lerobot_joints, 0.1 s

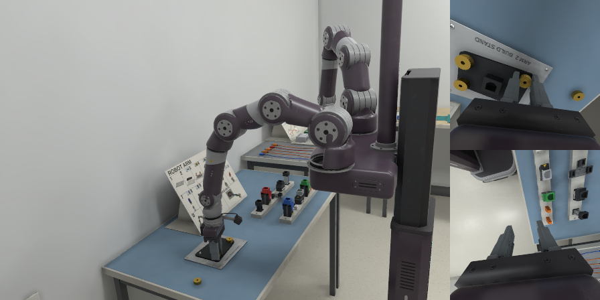R joints 52 15 37 114 0 14 39, 235 -414 254, 0 1 -100, 100 -4 0, 48. L joints 4 69 29 67 0 15 10, 458 214 28, -1 0 -100, -24 97 0, 25. Torso joints 784. Base. Camera -198 1181 762, 50 -82 -29, -86 -50 -8
{"right_j1.pos": 52.4, "right_j2.pos": 14.6, "right_j3.pos": 37.4, "right_j4.pos": 114.0, "right_j5.pos": 0.4, "right_j6.pos": 14.5, "right_j7.pos": 39.4, "right_grip.pos": 51, "left_j1.pos": 3.7, "left_j2.pos": 69.4, "left_j3.pos": 29.0, "left_j4.pos": 67.5, "left_j5.pos": 0.1, "left_j6.pos": 14.8, "left_j7.pos": 10.3, "left_grip.pos": 26, "t1.pos": 784.5, "forward.pos": 0.0, "left.pos": 0.0, "turn_left.pos": 0.0}

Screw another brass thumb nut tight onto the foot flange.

{"right_j1.pos": 52.4, "right_j2.pos": 14.7, "right_j3.pos": 37.3, "right_j4.pos": 113.9, "right_j5.pos": 0.4, "right_j6.pos": 14.5, "right_j7.pos": 39.5, "right_grip.pos": 51, "left_j1.pos": 3.6, "left_j2.pos": 69.6, "left_j3.pos": 28.8, "left_j4.pos": 67.0, "left_j5.pos": -0.5, "left_j6.pos": 15.0, "left_j7.pos": -17.0, "left_grip.pos": 8, "t1.pos": 784.4, "forward.pos": -0.1, "left.pos": 0.0, "turn_left.pos": 0.0}
